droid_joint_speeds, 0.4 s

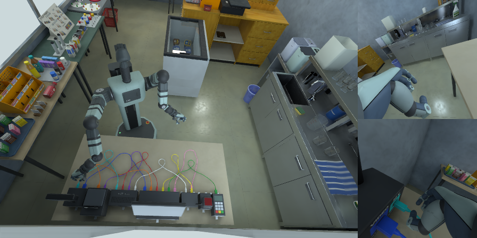R joints 111 24 2 64 54 -15 80, 537 -566 61, 36 -24 -90, -56 -83 0, 8, tips 15 25 91, 15 54 92, 6 36 62, -8 34 56. L joints 145 0 11 130 46 3 102, 456 309 135, 42 0 -91, 1 -100 0, 22, tips 14 -16 90, 14 -63 91, 5 -36 62, -8 -34 55. Torso joints 691. Base. Camera 1043 -201 1336, -44 35 -83, 48 87 12

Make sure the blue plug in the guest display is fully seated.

[0.31, -0.06, 0.05, 0.37, 0.12, 0.10, 0.04, 0.81, -0.003, -0.012, -0.001, -0.001, 0.013, -0.001, 0.000, 0.000, 0.000, 0.000, 0.000, 0.000, -0.01, 0.00, 0.00, -0.01, 0.00, 0.00, 0.00, 0.74, 0.000, 0.000, 0.000, 0.000, 0.000, 0.000, 0.000, 0.000, 0.000, 0.000, 0.000, 0.000, 0.000, 0.000, 0.000, 0.000]
